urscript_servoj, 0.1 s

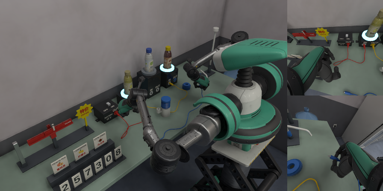R joints 121 37 -126 111 -81 103 23, 414 -243 85, 20 -18 -96, -68 -74 -1, 2, tips 18 34 106, 19 57 107, 7 45 63, -10 42 56, -22 42 51. L joints 86 98 -68 128 80 -66 72, 443 328 193, 6 -40 -91, -87 -47 16, 14, tips 17 -26 106, 17 -68 108, 7 -44 74, -10 -40 66, -22 -40 59. Torso joints 231. Base. Camera -330 953 1012, 60 -55 -58, -68 -73 -1
servoj([2.1172, 0.6508, -2.2058, 1.9363, -1.4071, 1.8021, 0.4064]) # right
rq_move(251) # right
set_thumb([0.018, 0.034, 0.106]) # right
set_index([0.019, 0.057, 0.107]) # right
set_middle([0.007, 0.045, 0.063]) # right
set_ring([-0.010, 0.042, 0.056]) # right
set_little([-0.022, 0.042, 0.051]) # right
servoj([1.4933, 1.7049, -1.1885, 2.2422, 1.4040, -1.1493, 1.2569]) # left
rq_move(217) # left
set_thumb([0.017, -0.026, 0.106]) # left
set_index([0.017, -0.068, 0.108]) # left
set_middle([0.007, -0.044, 0.074]) # left
set_ring([-0.010, -0.040, 0.066]) # left
set_little([-0.022, -0.040, 0.059]) # left
set_torso([0.231])
set_base([0.000, 0.000, 0.0000])

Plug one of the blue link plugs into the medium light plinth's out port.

servoj([2.1213, 0.6391, -2.2176, 1.9057, -1.5206, 1.7789, 0.2341]) # right
rq_move(255) # right
set_thumb([0.018, 0.041, 0.102]) # right
set_index([0.020, 0.050, 0.104]) # right
set_middle([0.007, 0.044, 0.062]) # right
set_ring([-0.011, 0.042, 0.056]) # right
set_little([-0.021, 0.041, 0.052]) # right
rq_move(216) # left
set_index([0.017, -0.068, 0.107]) # left
set_ring([-0.010, -0.041, 0.066]) # left
set_little([-0.021, -0.040, 0.058]) # left
set_base([0.000, 0.000, 0.0002])
